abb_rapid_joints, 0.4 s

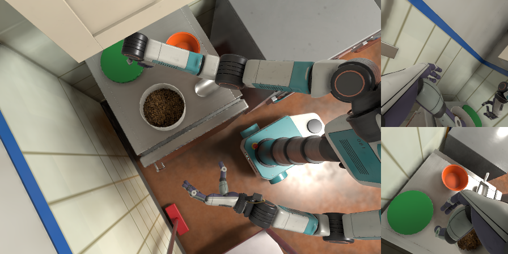R joints 42 35 27 53 -3 -103 143, 473 -661 189, 55 -17 -82, -83 3 -56, 39, tips 15 21 122, 24 74 123, 7 74 123, -8 31 78, -18 32 70. L joints 19 9 -40 109 33 -35 65, 470 -168 317, 0 -96 -26, -99 3 -13, 93, tips 20 20 118, 24 -117 111, 5 -107 122, -13 -105 120, -28 -102 98. Torso joints 591. Camera 478 -232 1207, -6 -10 -99, -87 50 0
T_ROB_R: MoveAbsJ [42.0,34.9,27.5,52.6,-3.1,-102.5,143.3], vmax, fine, tool0;
T_ROB_R: g_MoveTo 38.8;
T_ROB_R: Set_thumb [15.0,20.6,121.8];
T_ROB_R: Set_index [23.8,74.2,123.0];
T_ROB_R: Set_middle [6.6,74.5,123.3];
T_ROB_R: Set_ring [-8.4,31.3,78.3];
T_ROB_R: Set_little [-18.4,32.1,70.3];
T_ROB_L: MoveAbsJ [19.4,9.4,-39.8,108.9,32.6,-34.8,64.8], vmax, fine, tool0;
T_ROB_L: g_MoveTo 93.1;
T_ROB_L: Set_thumb [19.8,20.4,117.7];
T_ROB_L: Set_index [23.9,-117.5,111.4];
T_ROB_L: Set_middle [5.2,-106.8,121.6];
T_ROB_L: Set_ring [-12.5,-104.8,119.9];
T_ROB_L: Set_little [-28.4,-101.5,98.4];
Set_torso [590.9];

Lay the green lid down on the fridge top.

T_ROB_R: MoveAbsJ [36.5,33.5,21.6,60.7,-3.7,-103.4,132.7], vmax, fine, tool0;
T_ROB_R: g_MoveTo 38.6;
T_ROB_R: Set_thumb [15.1,20.0,122.6];
T_ROB_R: Set_index [23.8,74.1,123.0];
T_ROB_R: Set_middle [6.6,74.4,123.3];
T_ROB_R: Set_ring [-8.6,30.8,77.4];
T_ROB_R: Set_little [-18.2,32.2,70.6];
T_ROB_L: Set_thumb [19.9,20.5,117.7];
T_ROB_L: Set_index [24.0,-117.5,111.4];
T_ROB_L: Set_middle [4.9,-106.7,121.2];
T_ROB_L: Set_ring [-12.5,-104.9,120.5];
